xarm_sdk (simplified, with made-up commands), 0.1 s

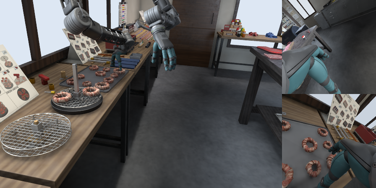R 31 60 934, 0 0 -100, -100 -8 0, 96, tips 15 -10 124, 24 104 125, 6 103 125, -10 40 66. L 561 44 1101, 0 0 -100, -100 0 0, 96, tips 15 12 123, 21 -106 124, 4 -106 125, -13 -107 122. Base. Camera 1310 -490 1368, -78 46 -42, 49 87 5
right.set_servo_cartesian([31.0, 60.2, 933.5, 179.8, 0.1, -85.2])
right.set_gripper_position(850)
right.move_thumb(14.8, -9.7, 123.6)
right.move_index(23.9, 103.5, 125.0)
right.move_middle(6.5, 103.0, 125.4)
right.move_ring(-9.8, 40.3, 65.5)
left.set_servo_cartesian([561.4, 44.5, 1101.4, 179.9, 0.1, -90.0])
left.set_gripper_position(850)
left.move_thumb(15.0, 12.0, 123.1)
left.move_index(21.1, -105.6, 124.2)
left.move_middle(4.0, -106.2, 125.3)
left.move_ring(-12.6, -106.9, 121.5)
base.move(0.0, 0.0, 0.0)

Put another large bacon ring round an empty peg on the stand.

right.set_servo_cartesian([-8.1, 98.0, 936.8, 179.7, 0.4, -85.1])
right.move_thumb(14.9, -9.4, 123.6)
right.move_index(23.9, 103.3, 124.7)
right.move_middle(6.4, 102.5, 125.4)
right.move_ring(-9.9, 40.8, 64.8)
left.set_servo_cartesian([561.4, 44.7, 1101.6, 180.0, 0.0, -90.0])
